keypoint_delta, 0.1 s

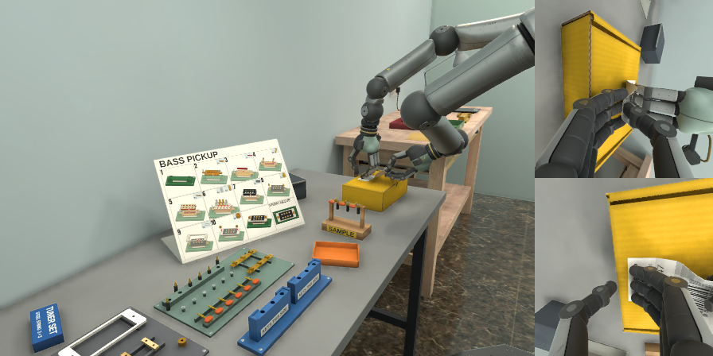R 338 424 1347, -10 99 9, 77 14 -63, 18, tips 0 -19 145, 23 17 146, 0 17 146, -23 17 146. L 422 405 1276, -76 54 37, -43 -83 35, 0, tips 0 7 145, 23 -4 145, 0 -8 147, -23 -2 145. Base. Camera 516, -1 31 95, 100 4 0

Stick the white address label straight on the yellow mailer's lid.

R500506500497499504503500498t500500500i500502501m500502502r500502502 L501499500499501500499501500t500497499i500500499m500503498r500500500 B500500500
